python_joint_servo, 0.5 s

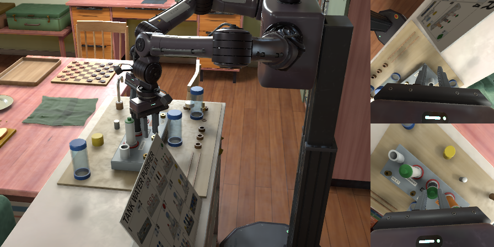R joints 99 0 -113 62 -62 14 111, 592 52 167, 14 13 -98, 71 -70 1, 26. L joints 126 59 -130 104 -77 15 86, 468 336 227, 1 0 -100, 70 71 0, 26. Torso joints 837. Base. Camera 179 1505 922, 13 -86 -49, -99 -15 0
right.servo_j([1.726, -0.006, -1.976, 1.086, -1.084, 0.249, 1.944])
right.gripper.move(0.026)
left.servo_j([2.196, 1.031, -2.271, 1.820, -1.344, 0.255, 1.499])
left.gripper.move(0.026)
torso.move(0.837)
base.move(0.000, 0.000, 0.000)

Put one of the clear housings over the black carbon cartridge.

right.servo_j([1.810, 0.087, -1.960, 1.251, -1.117, 0.258, 1.975])
left.servo_j([2.129, 0.934, -2.199, 1.897, -1.305, 0.246, 1.706])
left.gripper.move(0.067)
torso.move(0.838)
